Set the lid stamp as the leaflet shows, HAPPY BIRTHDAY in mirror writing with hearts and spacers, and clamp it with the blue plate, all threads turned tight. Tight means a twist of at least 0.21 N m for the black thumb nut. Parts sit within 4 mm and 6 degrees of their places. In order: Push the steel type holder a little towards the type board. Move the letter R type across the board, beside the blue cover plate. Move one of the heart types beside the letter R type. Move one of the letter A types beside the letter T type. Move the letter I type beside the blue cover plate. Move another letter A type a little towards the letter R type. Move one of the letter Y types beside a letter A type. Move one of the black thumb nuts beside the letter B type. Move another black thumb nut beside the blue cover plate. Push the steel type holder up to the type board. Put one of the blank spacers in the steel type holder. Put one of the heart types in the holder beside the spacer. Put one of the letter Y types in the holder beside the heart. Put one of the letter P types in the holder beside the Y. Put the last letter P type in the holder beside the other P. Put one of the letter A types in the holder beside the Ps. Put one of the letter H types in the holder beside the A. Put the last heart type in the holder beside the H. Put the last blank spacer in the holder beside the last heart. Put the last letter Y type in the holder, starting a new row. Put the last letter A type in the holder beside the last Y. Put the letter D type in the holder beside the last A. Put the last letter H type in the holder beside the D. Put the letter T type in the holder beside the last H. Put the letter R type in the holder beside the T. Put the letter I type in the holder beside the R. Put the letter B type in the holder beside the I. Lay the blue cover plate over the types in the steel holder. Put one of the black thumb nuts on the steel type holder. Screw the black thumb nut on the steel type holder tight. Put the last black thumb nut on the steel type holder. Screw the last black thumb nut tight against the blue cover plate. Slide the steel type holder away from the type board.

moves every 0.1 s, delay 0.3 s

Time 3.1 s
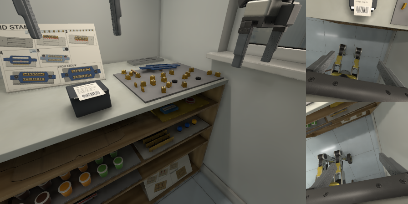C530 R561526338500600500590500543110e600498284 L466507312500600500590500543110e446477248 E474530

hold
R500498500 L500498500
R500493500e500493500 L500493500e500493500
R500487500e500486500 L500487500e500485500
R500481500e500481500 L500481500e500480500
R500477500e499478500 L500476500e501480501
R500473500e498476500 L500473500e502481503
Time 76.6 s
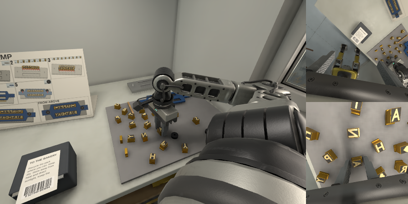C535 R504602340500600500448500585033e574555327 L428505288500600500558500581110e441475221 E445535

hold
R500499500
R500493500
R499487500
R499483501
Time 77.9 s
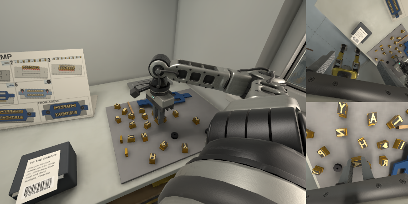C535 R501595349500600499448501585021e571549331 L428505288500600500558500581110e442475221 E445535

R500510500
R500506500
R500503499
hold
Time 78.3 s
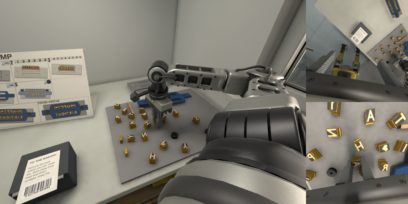C535 R501600351500600500448500585021e570547332 L428505288500600500558500581110e441475221 E445535

hold
hold
R500501500500500500512
hold
hold
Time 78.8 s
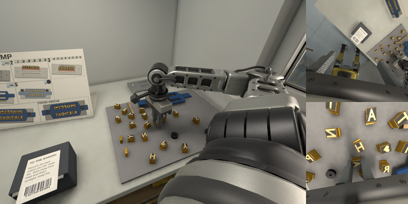C535 R501602350500600500448500585021e571548332 L428505288500600500558500581110e441475221 E445535

hold
R500497500
R500492500
R500488500
R500485500
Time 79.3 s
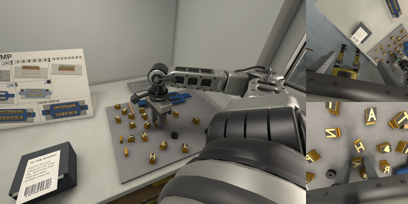C535 R501602350500600500448500585033e571548332 L428505288500600500558500581110e441475221 E445535

R502486497499498500495
R506490493498493500500
R513494484496484501500
R520495473494474502500e515521481
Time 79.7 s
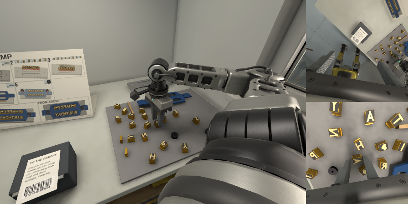C535 R501597350500600500448500585033e570548332 L428505288500600500558500581110e441475221 E445535

R526496465492467503500e520515476
R530498461490463503500e523514472
R531501461490462505500e523512468
R529503462490464506500e522513466
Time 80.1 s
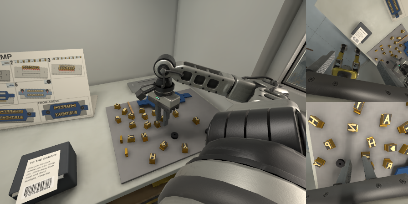C535 R506594344499600494430503571028e574555327 L428505288500600500558500581110e441475221 E445535

R524504469492471506500e516513469
R516504479495480504500
R508503489497489502500
R503501496498495501500
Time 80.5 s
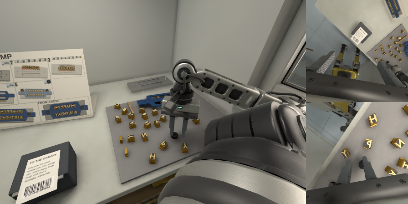C535 R519594327499598479403504524028e584561313 L428505288500600500558500581110e441475221 E445535

hold
hold
hold
R500504500500501500500
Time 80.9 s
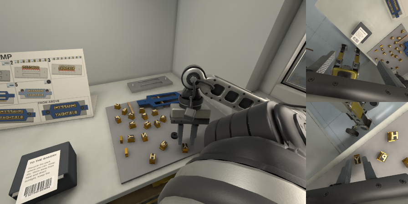C535 R523595321499597474400500504028e587564307 L428505288500600500558500581110e441475221 E445535

R500508500
R500511500
R500512500
R500510500
R500507500501500500480
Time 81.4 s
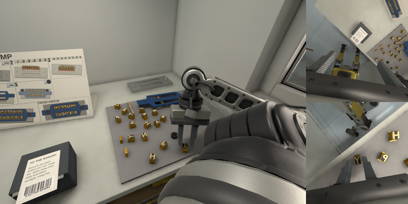C535 R524596321499596474400500504028e587564306 L428505288500600500558500581110e441475221 E445535

R500504500
hold
hold
R500500499
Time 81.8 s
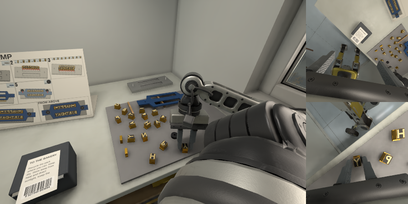C535 R524601321499597474400500504017e587564305 L428505288500600500558500581110e441475221 E445535

R500495499
R499488500
R498483501500501500500
R496482502500502500500
R486486506499507500500
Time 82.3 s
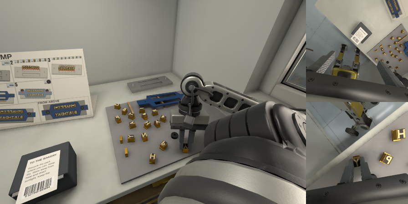C535 R524600321499597474400500505017e587565305 L428505288500600500558500581110e441475221 E445535

R472490511499514500500
R457495516500521500500
R447498520500526500500e477467543
R442500522500529500500e473458543
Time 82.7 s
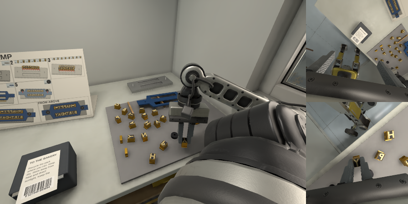C535 R522594322498597475400500507017e585563310 L428505288500600500558500581110e441475221 E445535

R441500523500530501500e468453539
R441500524501530501500
R441500524501530501500
R444501523501529501500
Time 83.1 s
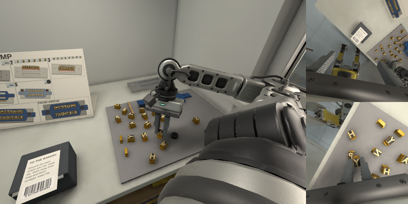C535 R500592330490597476410501544017e575549328 L428505288500600500558500581110e442475221 E445535

R449503521500526501500
R462506515500519501500
R476510509500511501500
R490513505500505501500e484491502
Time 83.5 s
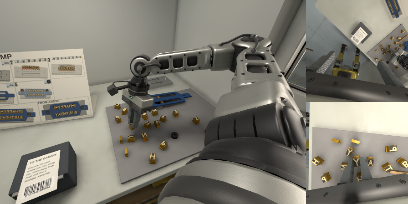C535 R475592340481597484437501578017e556526341 L428505288500600500558500581110e442475221 E445535

R497515502e490493501
R500513500e495495500
R501511500e495500501
R500506500
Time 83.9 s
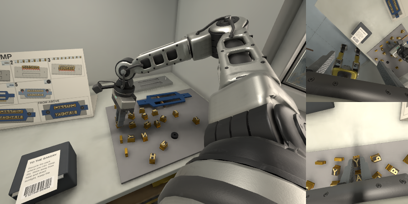C535 R464596345478597488454501589017e543518344 L428505288500600500558500581110e442475221 E445535

R500503500
hold
hold
R500500500
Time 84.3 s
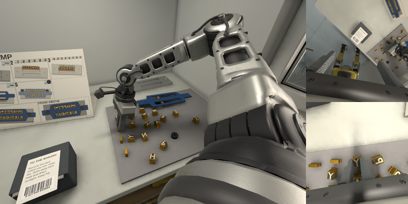C535 R464601345477597488454500589017e541518344 L428505288500600500558500581110e441475221 E445535

hold
hold
hold
R500500500500500500511
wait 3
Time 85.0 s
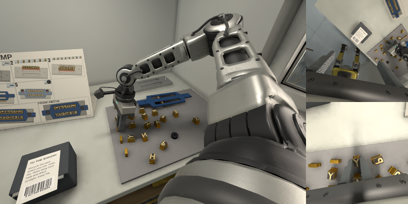C535 R463601345477597488454500589017e541518344 L428505288500600500558500581110e441475221 E445535

hold
R500497500
R500493500
R500488500
R501485500500500500514
R506487499
